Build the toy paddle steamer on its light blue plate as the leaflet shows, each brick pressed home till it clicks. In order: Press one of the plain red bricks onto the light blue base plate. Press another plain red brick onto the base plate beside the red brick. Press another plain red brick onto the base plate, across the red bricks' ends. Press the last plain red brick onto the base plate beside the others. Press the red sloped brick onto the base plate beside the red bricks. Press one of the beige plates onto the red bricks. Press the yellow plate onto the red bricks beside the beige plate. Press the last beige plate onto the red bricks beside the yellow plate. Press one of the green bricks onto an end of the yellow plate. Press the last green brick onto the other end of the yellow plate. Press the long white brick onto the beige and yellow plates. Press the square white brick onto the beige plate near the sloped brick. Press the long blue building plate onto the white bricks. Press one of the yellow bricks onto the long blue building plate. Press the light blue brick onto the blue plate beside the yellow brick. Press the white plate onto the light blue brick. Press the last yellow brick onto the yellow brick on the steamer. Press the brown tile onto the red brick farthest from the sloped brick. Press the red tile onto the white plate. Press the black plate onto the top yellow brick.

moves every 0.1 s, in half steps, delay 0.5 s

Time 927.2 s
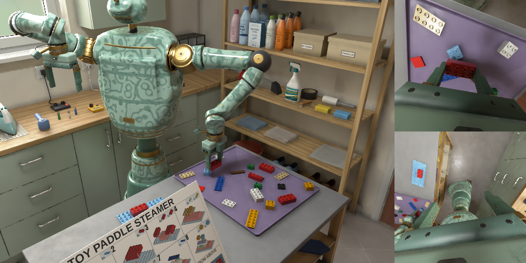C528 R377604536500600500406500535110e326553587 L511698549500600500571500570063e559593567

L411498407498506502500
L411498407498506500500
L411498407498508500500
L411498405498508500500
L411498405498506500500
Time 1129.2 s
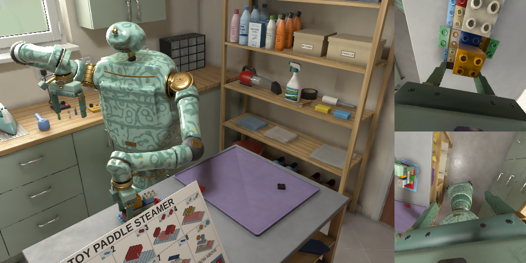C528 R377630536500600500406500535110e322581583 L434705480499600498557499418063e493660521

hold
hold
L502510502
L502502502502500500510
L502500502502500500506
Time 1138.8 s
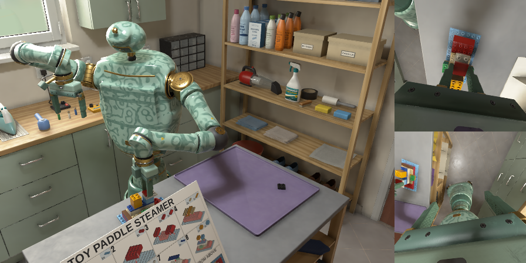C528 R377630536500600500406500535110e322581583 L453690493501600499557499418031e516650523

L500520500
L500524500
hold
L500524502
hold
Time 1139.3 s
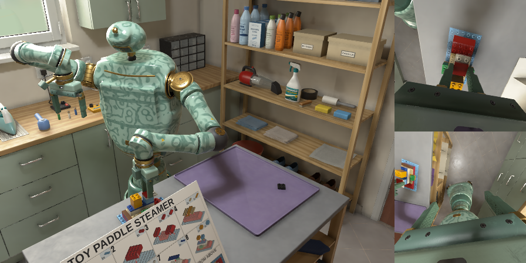C528 R377630537500600500406500535110e322581583 L453691493501600499557499418031e516651524

hold
L500512502
L502502502502500500510
L500500502502500500507
hold
L500496502
hold
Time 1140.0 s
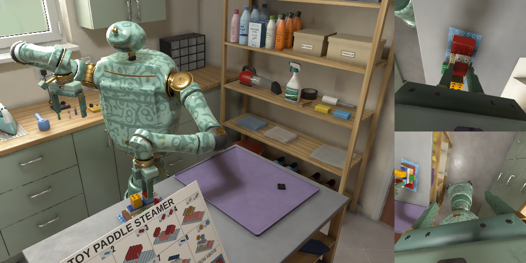C528 R377630537500600500406500535110e322581583 L453691493501600498557498418031e516651524

hold
hold
hold
L502474500
L508452502500496500500
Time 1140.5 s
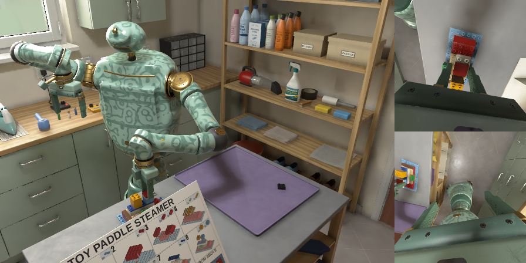C528 R377630536500600500406500535110e322581583 L453692493501600499557499418038e516651524

L544452514500476500500
L586470523502456500508e580466533
L614486531502442500500
L624498535502436500500
L626506535502434500500
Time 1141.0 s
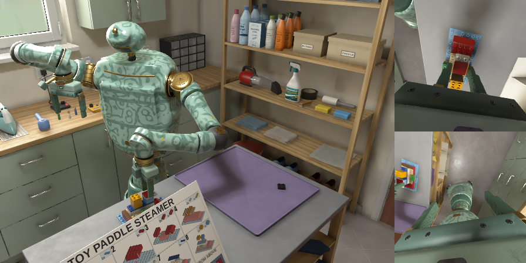C528 R377630536500600500406500535110e322581583 L454687493501600499558499418038e517647523

L628510535502434500500
L626514535500436500500
L628516535500434500500
L626516535500436500500
L622516533502438500500
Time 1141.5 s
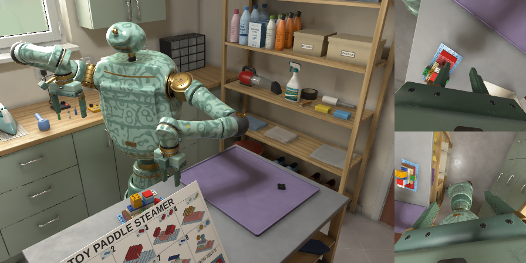C528 R377630536500600500406500535110e322581583 L481683501500600500590499456046e542636538

L624518533502436500500
L624518533500436500500e507434566
L626518535500436498500e503450558
L626518535500436498500e501462550
L624518535500436500500
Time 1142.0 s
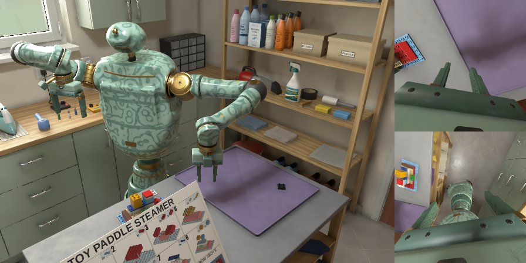C528 R377630536500600500406500535110e322581583 L514687510500600500599500513046e557611563

L622516533500436500500
L624518535500436498500
L624518535500438498500
L622518535500440498500
L612518531500446500500
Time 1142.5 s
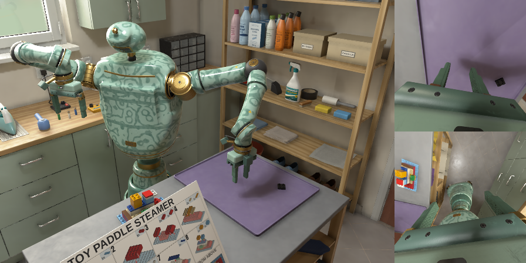C528 R377630536500600500406500535110e322581583 L543692518500600500579500561046e558599575

L584522523500458500500
L554526515500470498500
L524522506500484498500
L506516502
L500508500
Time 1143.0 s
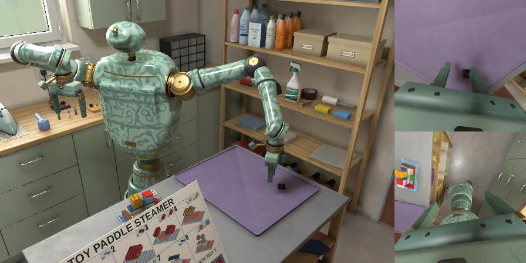C528 R377630536500600500406500535110e322581583 L578697527499600500529500596046e558598580

L500504500
hold
hold
hold
L500500502
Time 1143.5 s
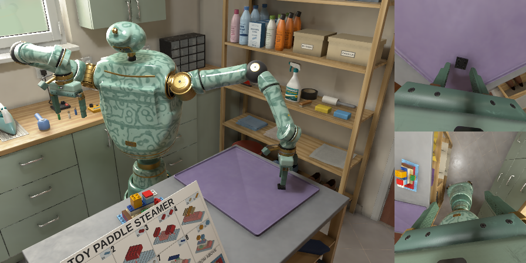C528 R377630536500600500406500535110e322581583 L585702529500600500515500599046e559602578

L500502502
L498514504
L498528506
L498534504
L500532502
L500522500
L500510500
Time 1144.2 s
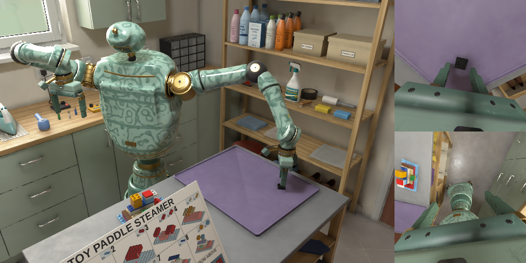C528 R377630536500600500406500535110e322581583 L585703529500600500516500599046e559602578

L500502500
hold
hold
hold
hold
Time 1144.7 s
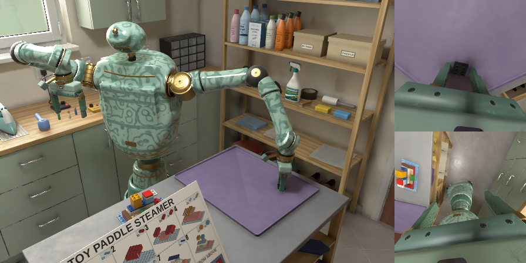C528 R377630536500600500406500535110e322581583 L585710530500600500516500599046e560606575

hold
L500500500
hold
hold
L500496500
L498494500500500500486
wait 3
L502498500500500500489
hold
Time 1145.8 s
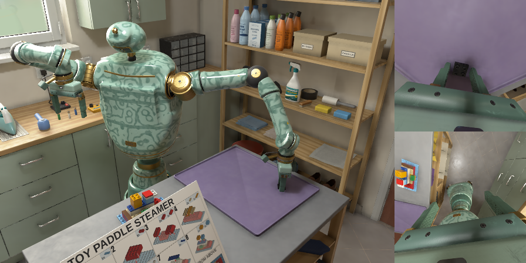C528 R377630536500600500406500535110e322581583 L585710530500600500516500599045e560606575

hold
hold
L500494502
L500478502
L494460500
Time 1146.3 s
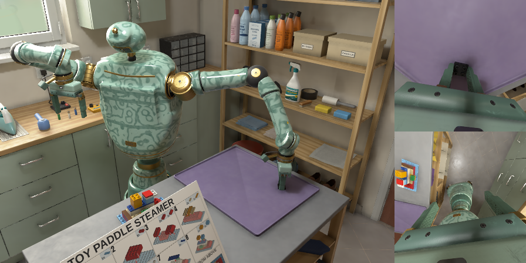C528 R377630536500600500406500535110e322581583 L585710530500600500515500599031e560606575

L464446490500494500500
L432444481500488500500
L402456471502484502500
L384470465502482502500
L378478461500482502500
L376480463500482502500
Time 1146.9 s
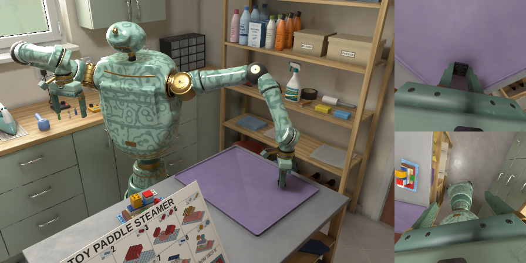C528 R377630536500600500406500535110e322581583 L582703529500600500514500599031e559601578

L374478463500480502500
L374478463500480502500
L378478461500480502500
L376478461500480502500
L376478463500480502500e501552450
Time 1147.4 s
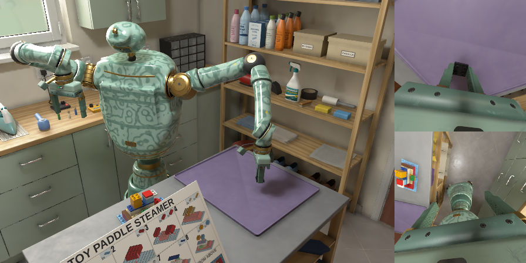C528 R377630536500600500406500535110e322581583 L557695521501600500500500600031e556593576

L380480465502482502500e505576450
L400484471500484502500
L424488479500486502500
L438488483500490502500
L438490485502490500500e482676470
